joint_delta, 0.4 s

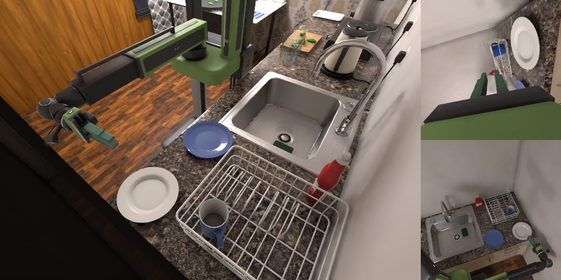R joints 0 216 84 -98 2, 749 249 1082, -14 98 -10, -4 -11 -99, 21. Torso joints 608. Camera 901 735 1558, -53 -39 -76, -59 81 -1

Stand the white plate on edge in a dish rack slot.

R500500501500500500 T452
